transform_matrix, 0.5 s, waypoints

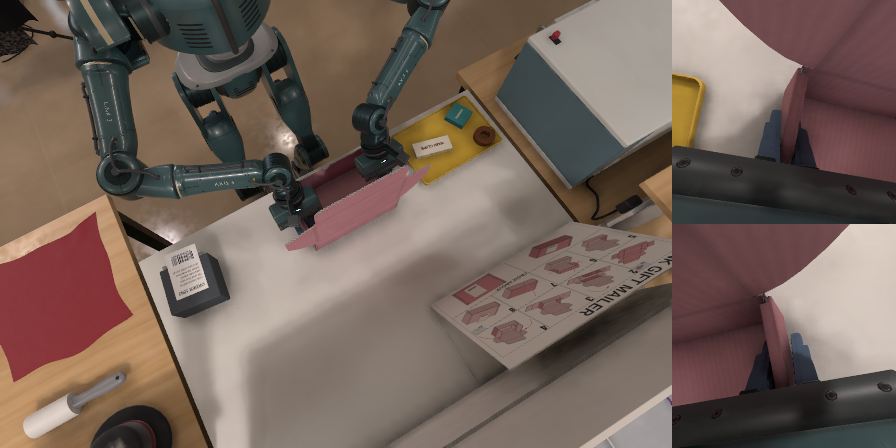R 553 -47 889, 49 1 -87, 0 -100 -1, 18. L 549 183 893, 50 0 -86, 1 -100 0, 9. Base. Camera 845 -88 1826, -29 11 -95, 48 87 -4
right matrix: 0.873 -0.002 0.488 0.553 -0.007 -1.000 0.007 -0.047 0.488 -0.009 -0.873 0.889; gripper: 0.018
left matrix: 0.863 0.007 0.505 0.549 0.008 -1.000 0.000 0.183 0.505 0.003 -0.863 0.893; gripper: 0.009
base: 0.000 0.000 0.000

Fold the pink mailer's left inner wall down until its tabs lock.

right matrix: 0.871 0.000 0.492 0.554 -0.002 -1.000 0.002 -0.048 0.492 -0.002 -0.871 0.889
left matrix: 0.861 0.008 0.508 0.549 0.016 -1.000 -0.011 0.183 0.508 0.018 -0.861 0.871; gripper: 0.008
base: 0.000 0.000 0.001
